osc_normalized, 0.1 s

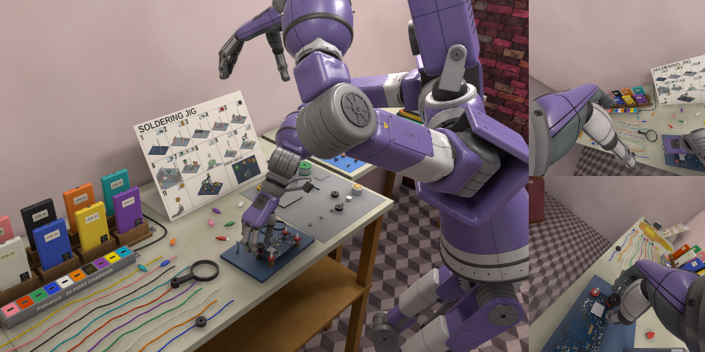R 458 50 56, 0 0 -100, 50 87 0, 39, tips 15 20 125, 24 74 126, 6 73 125, -10 40 66. L 465 111 541, 0 0 -100, -100 0 0, 96, tips 15 12 123, 21 -106 124, 4 -106 125, -13 -107 122. Base. Camera 281 1041 877, 14 -84 -52, -98 -19 3

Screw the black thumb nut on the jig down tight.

[-0.029, -0.010, 0.002, 0.000, 0.000, 0.000, 0.20, 0.000, 0.000, 0.000, 0.000, 0.000, 0.000, 0.000, 0.000, 0.000, 0.000, 0.000, 0.000, 0.000, 0.000, 0.000, 0.000, 0.000, 0.000, -1.00, 0.000, 0.000, 0.000, 0.000, 0.000, 0.000, 0.000, 0.000, 0.000, 0.000, 0.000, 0.000, 0.000, 0.000, 0.000]
